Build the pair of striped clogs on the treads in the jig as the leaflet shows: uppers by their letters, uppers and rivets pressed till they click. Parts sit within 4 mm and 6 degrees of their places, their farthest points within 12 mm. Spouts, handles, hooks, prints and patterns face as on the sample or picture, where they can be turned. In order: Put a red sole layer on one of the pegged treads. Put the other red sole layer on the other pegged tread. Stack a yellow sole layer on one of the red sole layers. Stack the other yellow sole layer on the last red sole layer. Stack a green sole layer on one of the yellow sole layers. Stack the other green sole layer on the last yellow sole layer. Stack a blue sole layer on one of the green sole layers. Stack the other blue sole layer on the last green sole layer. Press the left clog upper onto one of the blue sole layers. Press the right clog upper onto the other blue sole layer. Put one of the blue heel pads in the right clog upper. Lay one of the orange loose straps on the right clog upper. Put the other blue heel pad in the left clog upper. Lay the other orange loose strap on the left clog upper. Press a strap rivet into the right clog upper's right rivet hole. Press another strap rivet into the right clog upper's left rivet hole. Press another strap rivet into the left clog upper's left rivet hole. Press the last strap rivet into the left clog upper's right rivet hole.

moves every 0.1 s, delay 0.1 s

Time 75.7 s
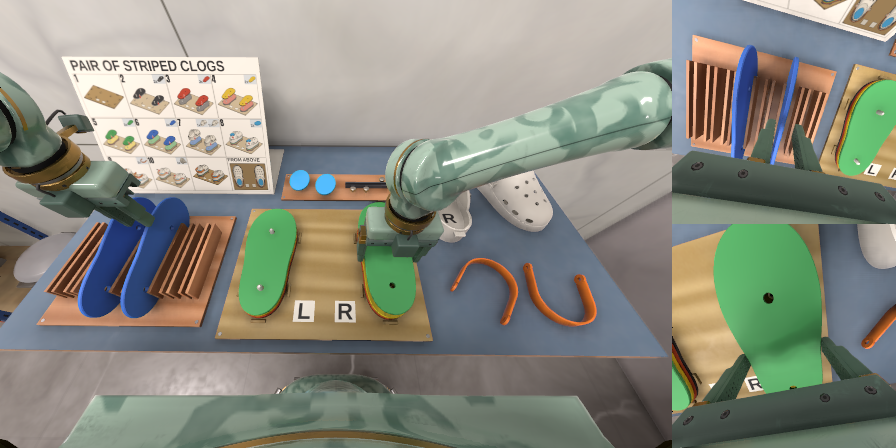C555 R525600302499600500600501499098e593519298 L409583310500600510600501498024e365548252 E500555

hold
R501503500 L500506499e502506500
R501507501499501500500 L500513499
R501508501 L500519500
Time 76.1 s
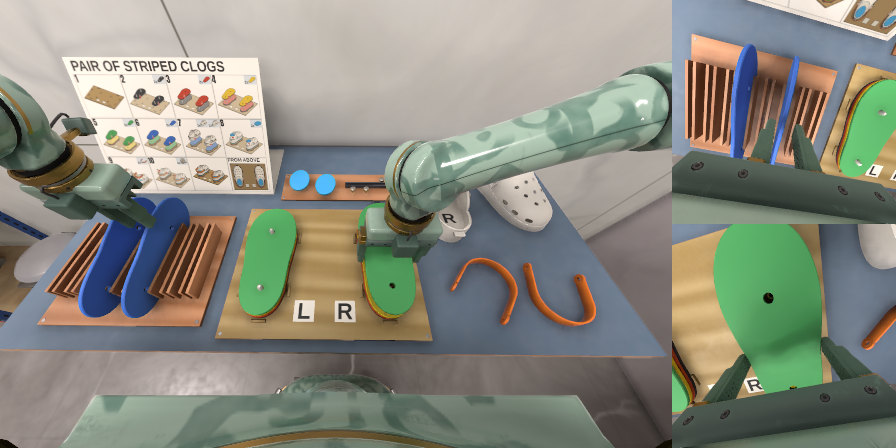C555 R525601302499600500600501499098e593520299 L410585310500600510600501498024e365549252 E500555

R501508500 L499522500500499500500
R500508499 L500520499
R500508499 L500514499500500500483
R500508499 L500506499
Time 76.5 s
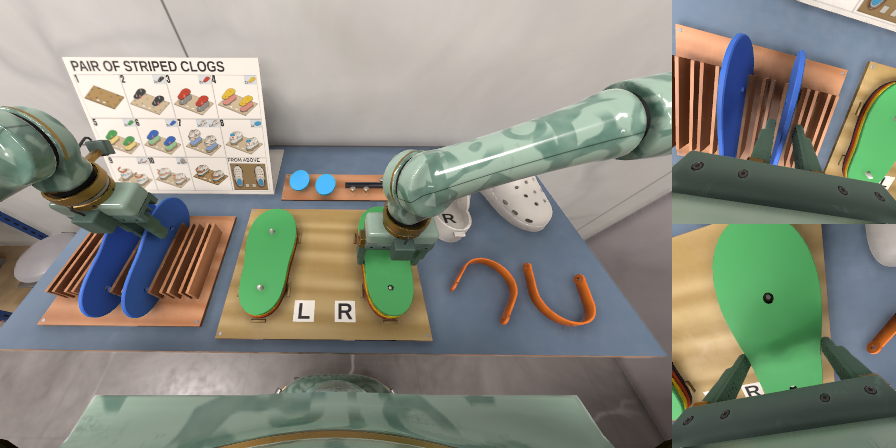C555 R525605302499600499600501499098e593523299 L409593310500600509600501499019e365553250 E500555

R500508500500500500512
R500505500
hold
hold
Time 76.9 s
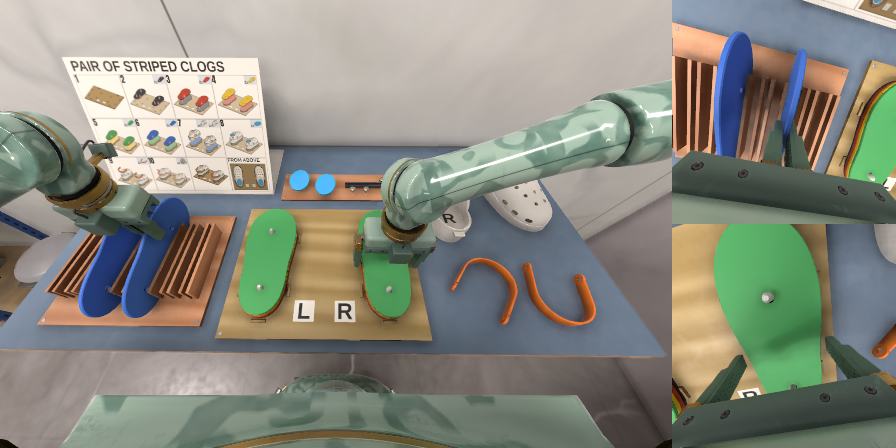C555 R525608302499600499600501499110e592525300 L409594310500600510600501498006e365553250 E500555

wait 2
R500498500 L500500500
R500493500 L500494500
R499485499 L500484500
R494474499500500502500 L500469499
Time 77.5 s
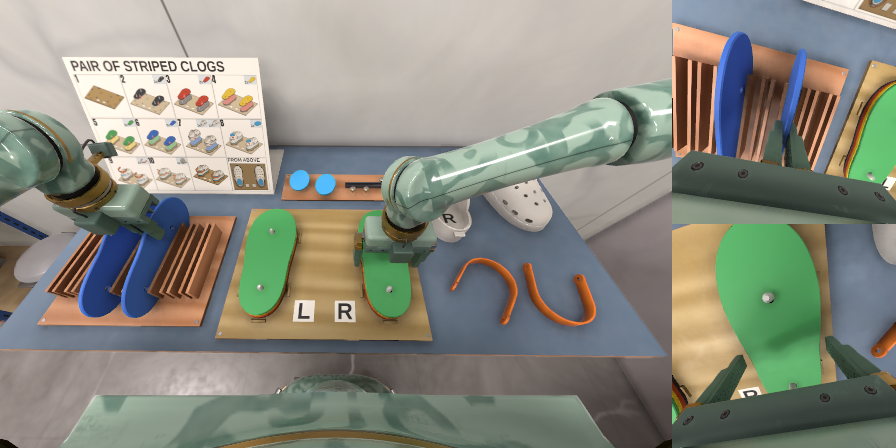C555 R526606302499600499600501499110e592524300 L409593310500600509600501498006e365553250 E500555

R486466500500500505500 L500456499
R472468501500500509500 L501451500
R460473502500500512500 L502451500500500499500
R455476502500500514500 L511460501499500494500e502481512
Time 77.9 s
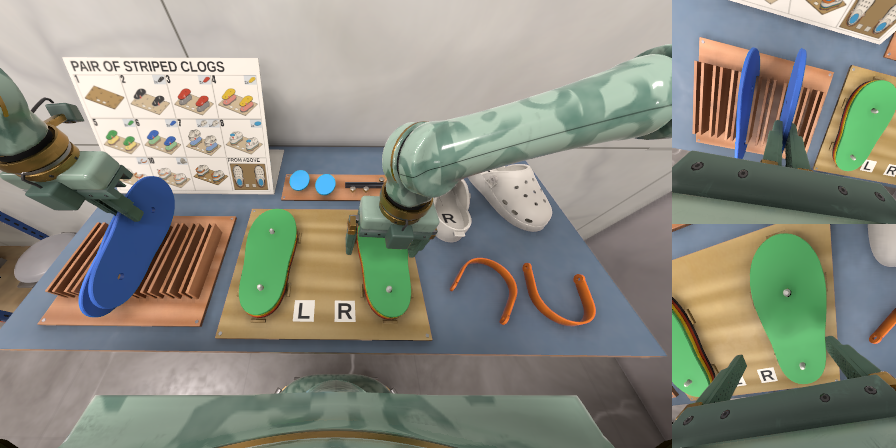C555 R516592303489599499599511499110e590517299 L410573310500600510600500499006e365544255 E500555

R454477501501500515500 L522471502498501489500e503486512
R454477502501500515500 L529487503498501485500e503497509
R454476502500499515500 L532500503499501483500e504509507
R454476502500499515500 L533506503499501483500e503514504
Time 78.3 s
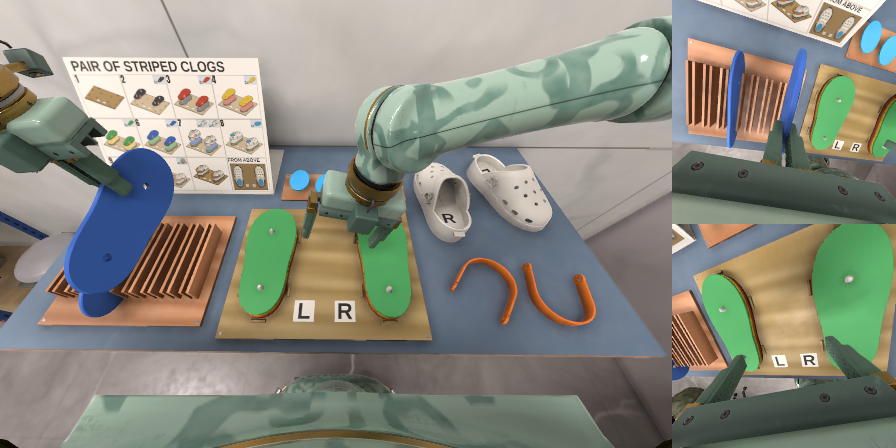C555 R498583304470595500595530499110e585517301 L418563311514599507599486498006e366540259 E500555

R455476502501500515500 L533507502498501483500e503515503
R457477501501500514500 L533507502498501482500
R461479501501500513500 L533507503499500482500
R471485502500500510500 L532507503499500482500
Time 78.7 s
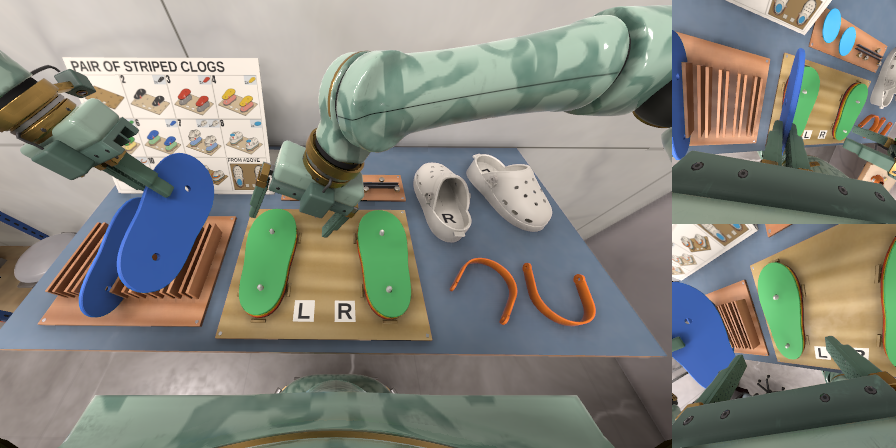C555 R477571305449586500586551500110e575519305 L434567312543590504590457498006e368549261 E500555

R482490501500500506500 L532506503499501482500
R492495500500500503500 L533506503499501482500
L532506503498501483500
L532505503498501483500e512529504
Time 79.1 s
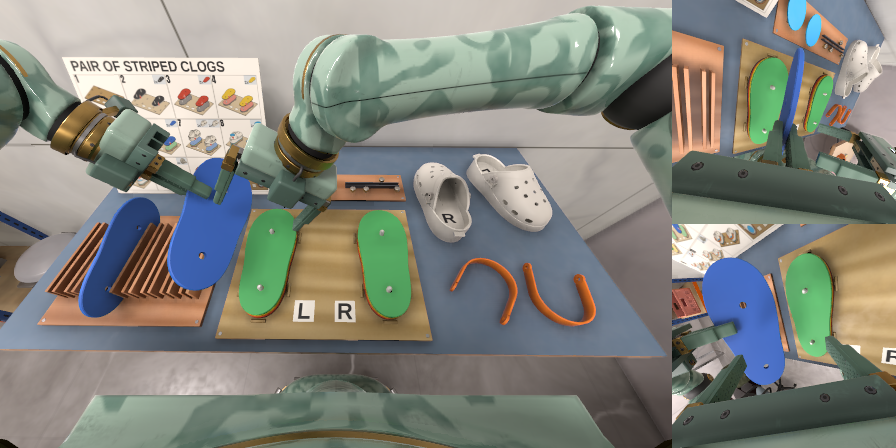C555 R470568305443582500582557500110e573520305 L449570314565576501576435498006e371558263 E500555

L531504503499500483500
L524504501499500487500
L516502500500500491500
L508501500500500495500
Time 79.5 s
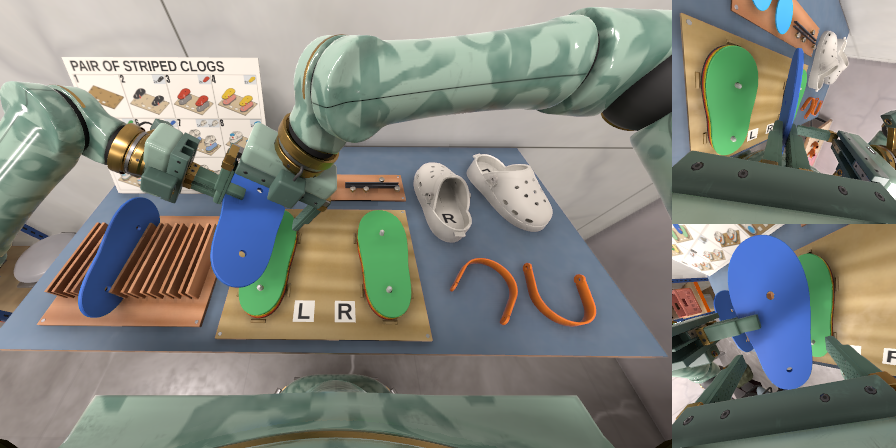C555 R470568305442582500582558500110e573520305 L460572315580560499560420499006e376568263 E500555

hold
hold
hold
R498504500500500501500
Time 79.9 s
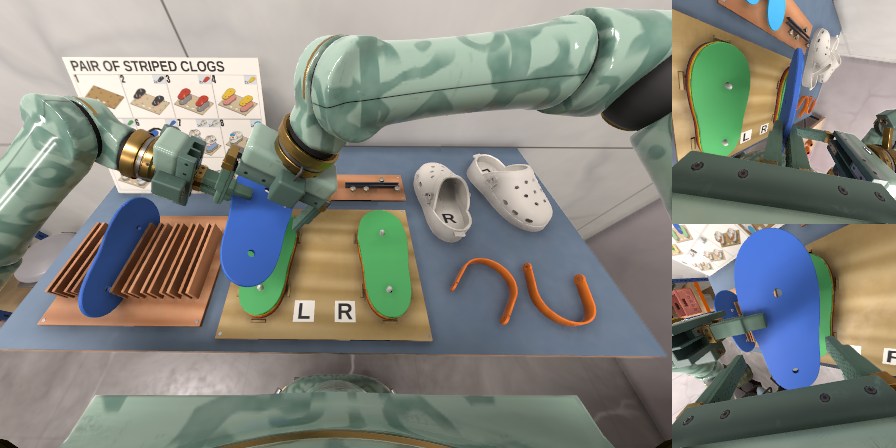C555 R470568305442582500582558500110e573520305 L462572315582557499557418499006e376569263 E500555

R497510501500501502500
R495515502
R494516502500501501500
R494512501
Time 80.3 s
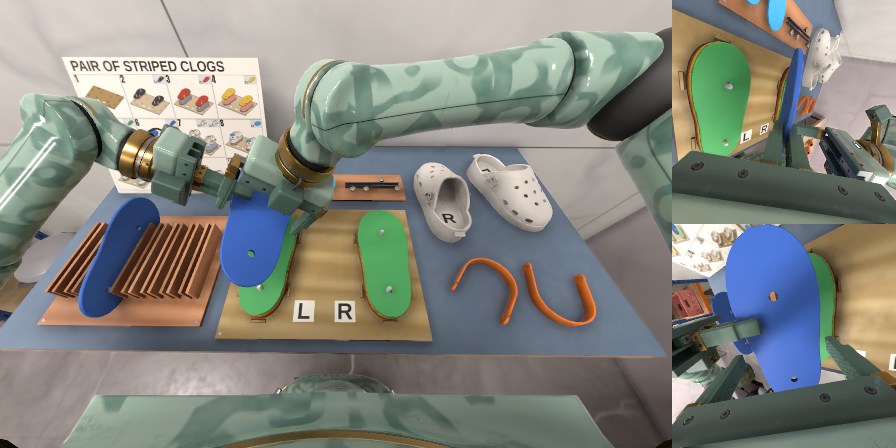C555 R468573306441581501581559499110e573523306 L461572315582558499558418499006e376569263 E500555

R496507500500500501500
R498503499
hold
hold
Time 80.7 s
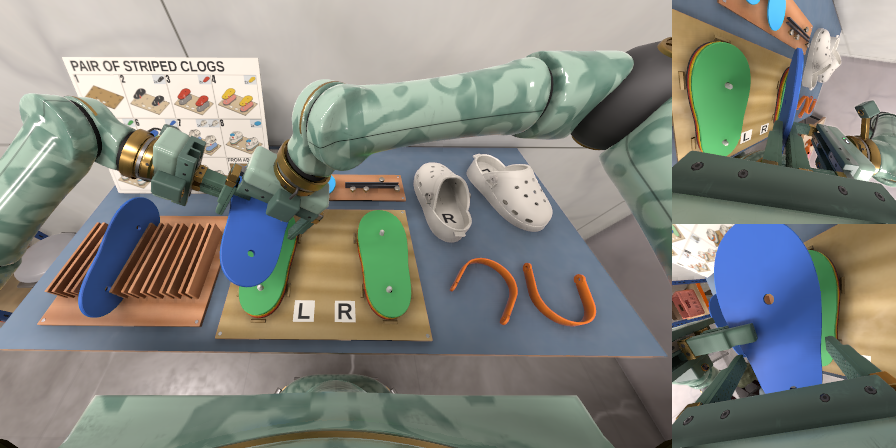C555 R467576306440580501580560499110e571526306 L461572315582558499558418499006e376569263 E500555

R500499500500500500487
hold
hold
hold
hold
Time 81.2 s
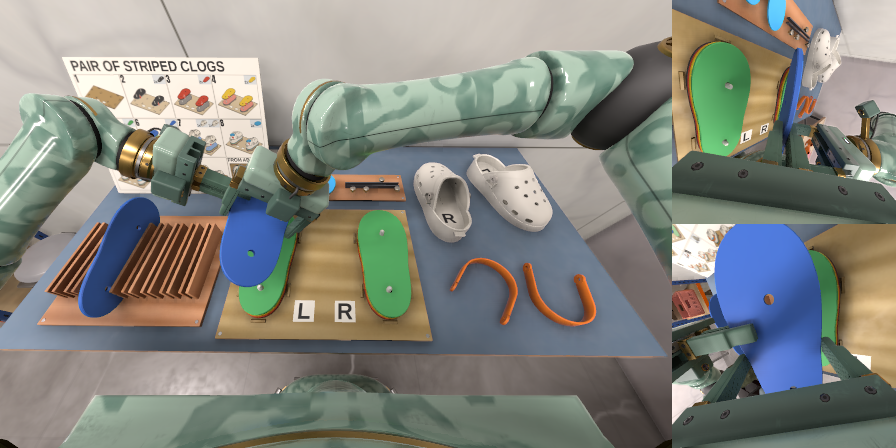C555 R467576306440580501580560499099e571526306 L461572315582558499558418499006e376569263 E500555

hold
L500499499500500500518
hold
hold
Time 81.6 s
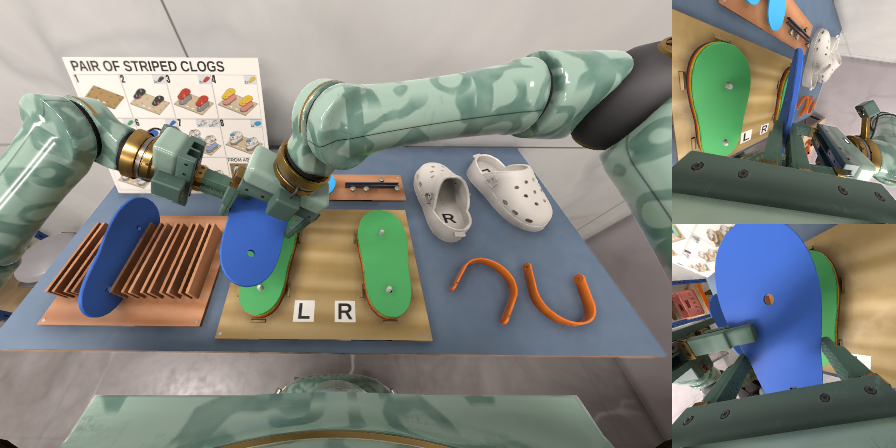C555 R467576306440580501580560499099e571526306 L461572315582558499558418499009e376569263 E500555

hold
L499499500
L494495500
L485490500500500501500
R500500499 L472487499500500503500
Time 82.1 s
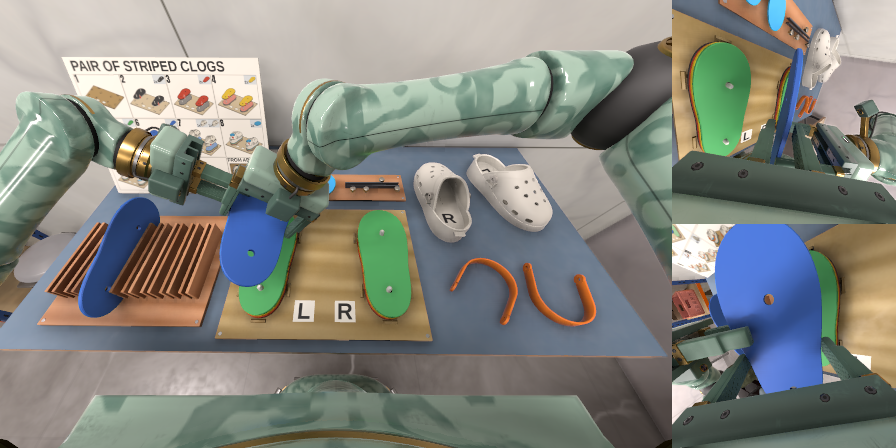C555 R467576306440580501580560499099e571526306 L459570315582558499558418499024e374567262 E500555

R500501499501500499500 L461487498501500506500
R499504498501500495500 L458496497501500512500
R498508498500500491500 L460507496501499516500
R497513498500500487500 L461512496502499518500
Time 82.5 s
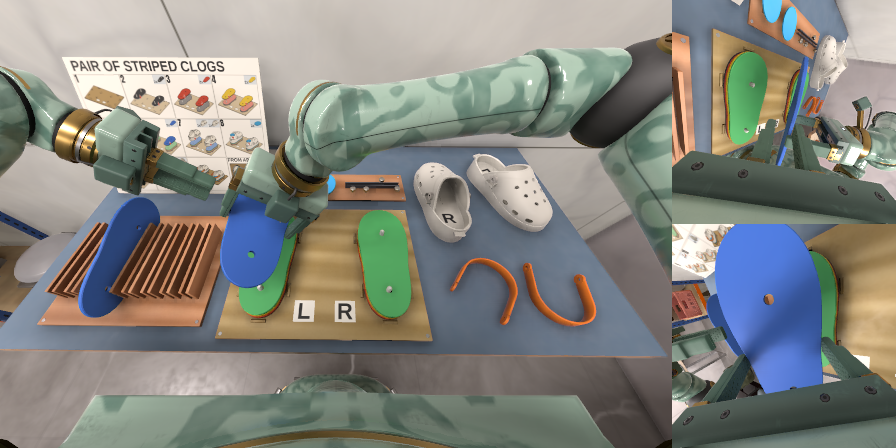C555 R466577306443582501582557499099e569525307 L445567314575566500566425498024e369558258 E500555

R496516497500500484500 L461513496502499519500
R495516496500500482500 L461512496502499519500e494487490
R495516496500500482500 L461512497502499519500
R496517496500500482500 L461512497502500519500
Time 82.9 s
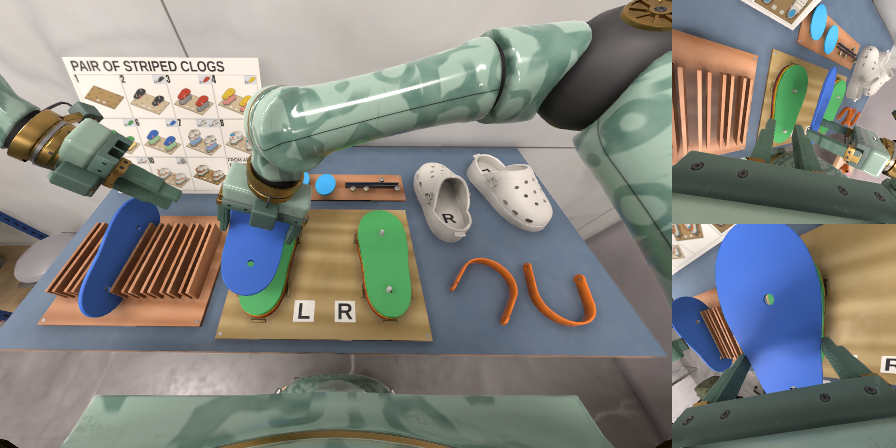C555 R464584305466594501594534499099e551519306 L426573313551586504586449498024e364549250 E500555

R496517496500500482500 L461511496502500519500
R497521497501499484500 L461511495502499518500
R499525498501499486500 L461511496501499518500
R500524498500500490500 L461510496501499518500
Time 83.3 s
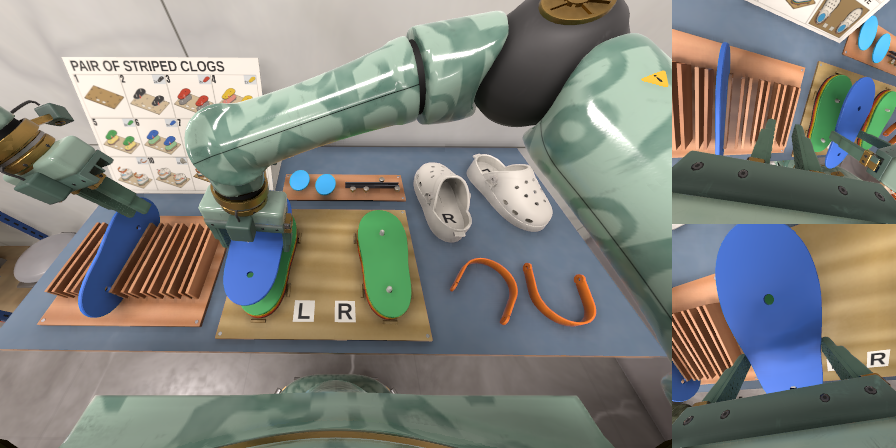C555 R463593304492600500600508500099e535519302 L408578311525596507597475497024e362543245 E500555

R501518499500500494500 L463509496502499518500
R501509499 L471507497502499514500
R501502500 L480504498501499509500
L490502499500500505500
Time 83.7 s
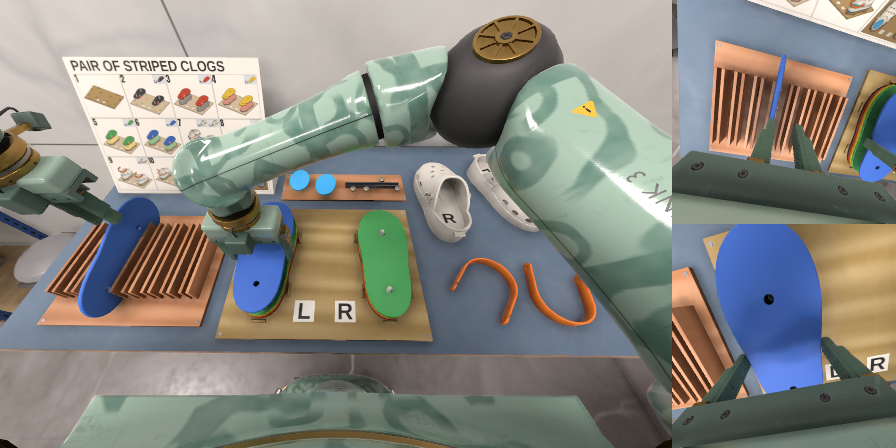C555 R463600303500600500600500500099e531522301 L395582310504599509600496498024e361539241 E500555

L497500499
hold
hold
R500504500500501500500 L500506500
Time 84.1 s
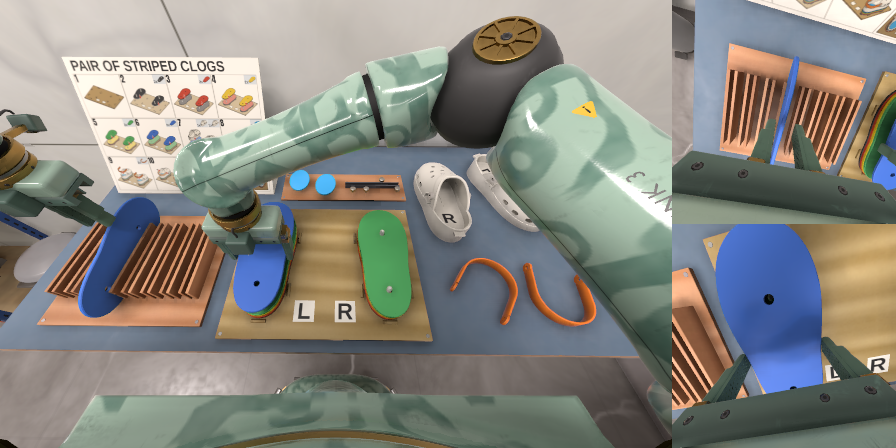C555 R463600304499600500600501500099e531522301 L392582310500600509600500498024e361539240 E500555

R500508500500502500500 L500513500
R500509500 L500519500501500501500
R501509499 L500522499
R501509499 L500520499
